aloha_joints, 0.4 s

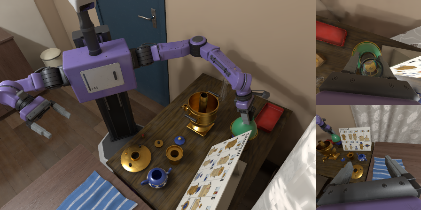R joints 133 88 78 132 -52 -59 -167, 452 -193 434, 59 64 -49, 75 -65 6, 94. L joints 123 78 56 77 -71 -85 -118, 546 614 222, 30 23 -93, 61 -79 0, 52. Torso joints 667. Base. Camera 1038 56 1024, -67 16 -73, 31 95 -7
[2.143, 1.355, 0.974, 1.349, -1.246, -1.488, -2.060, 0.56, 2.313, 1.540, 1.366, 2.302, -0.912, -1.037, -2.918, 1.00, 0.667, 0.000, 0.000, 0.000]

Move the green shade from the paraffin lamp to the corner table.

[2.232, 1.331, 1.003, 1.321, -1.177, -1.637, -2.033, 0.49, 2.314, 1.544, 1.366, 2.303, -0.910, -1.039, -2.920, 1.00, 0.667, 0.000, 0.000, 0.000]
